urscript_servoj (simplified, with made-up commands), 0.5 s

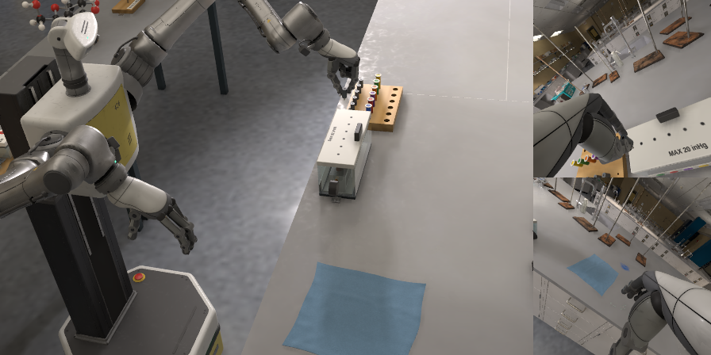R joints 99 107 -72 90 -76 79 -172, 520 -499 303, 0 0 -100, 100 0 0, 104, tips 9 -10 133, 25 112 135, 7 113 135, -11 113 131. L joints 123 63 -115 101 86 -60 77, 731 246 211, 0 0 -100, -97 -25 1, 0, tips 17 -39 134, 17 -62 135, 7 -49 68, -11 -46 60. Torso joints 642. Base. Camera 1076 -1348 1184, -28 74 -61, 95 28 -9
right: servoj([1.7353, 1.8661, -1.2608, 1.5687, -1.3312, 1.3815, -3.0022])
right: rq_move(0)
right: set_thumb([0.009, -0.010, 0.133])
right: set_index([0.025, 0.112, 0.135])
right: set_middle([0.007, 0.113, 0.135])
right: set_ring([-0.011, 0.113, 0.131])
left: servoj([2.1541, 1.0968, -2.0068, 1.7620, 1.5046, -1.0412, 1.3525])
left: rq_move(255)
left: set_thumb([0.017, -0.039, 0.134])
left: set_index([0.017, -0.062, 0.135])
left: set_middle([0.007, -0.049, 0.068])
left: set_ring([-0.011, -0.046, 0.060])
set_torso([0.642])
set_base([0.000, 0.000, 0.0000])

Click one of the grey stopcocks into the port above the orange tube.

right: servoj([1.7361, 1.8658, -1.2603, 1.5690, -1.3310, 1.3823, -3.0014])
left: servoj([2.1808, 0.8499, -1.9513, 1.6443, 1.5703, -1.1102, 1.4815])
left: set_thumb([0.021, -0.076, 0.115])
left: set_index([0.025, -0.027, 0.116])
left: set_ring([-0.011, -0.046, 0.061])
set_base([0.000, 0.000, -0.0001])
